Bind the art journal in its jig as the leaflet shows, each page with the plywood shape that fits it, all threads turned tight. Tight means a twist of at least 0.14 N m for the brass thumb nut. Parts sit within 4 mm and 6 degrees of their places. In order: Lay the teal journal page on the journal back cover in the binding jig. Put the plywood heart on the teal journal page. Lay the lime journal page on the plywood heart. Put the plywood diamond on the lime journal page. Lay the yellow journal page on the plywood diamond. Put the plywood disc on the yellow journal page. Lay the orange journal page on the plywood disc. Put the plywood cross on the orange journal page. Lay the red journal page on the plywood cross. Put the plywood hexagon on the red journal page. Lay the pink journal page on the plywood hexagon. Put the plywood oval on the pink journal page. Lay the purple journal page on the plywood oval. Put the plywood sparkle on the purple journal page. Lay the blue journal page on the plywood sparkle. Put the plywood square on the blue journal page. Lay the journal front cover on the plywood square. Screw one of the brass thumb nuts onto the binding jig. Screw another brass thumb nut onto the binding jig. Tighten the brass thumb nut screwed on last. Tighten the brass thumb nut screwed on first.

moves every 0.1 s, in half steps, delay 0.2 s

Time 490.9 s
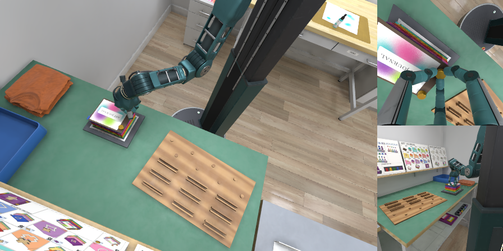C563 R462696356500600500597500475015t500485651i515508651m487507651e530649393

Rt500523487m529485479
Ri470483477m529485479
Rm529485479
Rm529486479
Rt500522487m528486479
Rt500517491i477487485m522489486
Rt500506497i491495496m508496496
R502500501500498500500t500499500i501500500m500500501
R502500501500496500500t500499500m499500500
R500500500500490500500t500499500i502501500
R500500500500472500500t500499500i502501500m499501499
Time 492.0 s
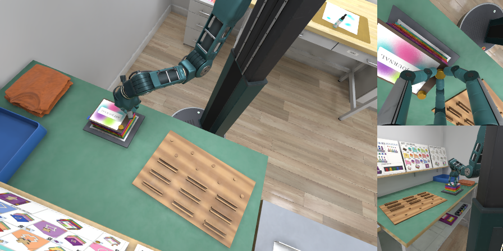C563 R462696356500600500597500476018t500482652i516509652m486508652e530649393

R500500500500450500500t500497499i503502499m498501499
R500500500500438500500m498501499
R499500502500440500500i501500500
R500500500500458500500m498501501
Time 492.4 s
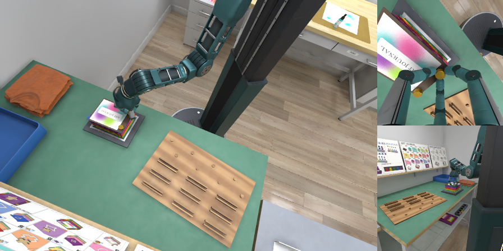C563 R462696356500600500600500501023t500480651i518510651m484509651e532650396

R500500500500480500500t500499501i501500501m497502501
R500500500498492499500t500498501
Rm498501501
R500500500
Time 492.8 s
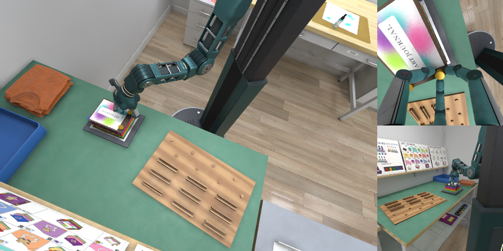C563 R462696357500600501597500526027t500478652i519511652m482511652e533650397

Rt500499501
Rt500499501
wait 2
R498500499
Rt500502501i499499501m503499500
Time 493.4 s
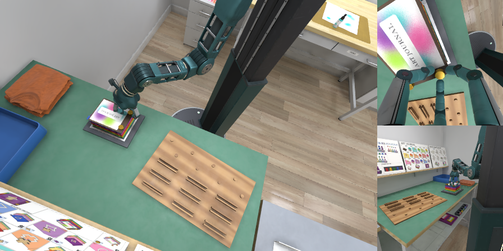C563 R462695357500600500596500527029t500478652i519511652m480512653e533650397

Rt500505500i497498500m504497500
R500500500t500505500i496498500m505497500
R502500501500502500500t500506500i495497500m505497500
Rt500504500
Rt500505498i494496497m507496497
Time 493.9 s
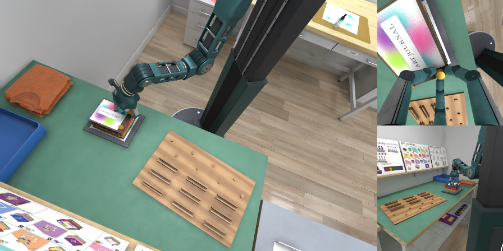C563 R462695357500600500596500526020t500483653i516509653m484509653e533650397

Rt500514492i483490489m518490489
Rt500518489i478487485m523487484
Rt500515491i482489488m519489487
R500500500500502500500t500515492
Rt500518490i479488485m522487485
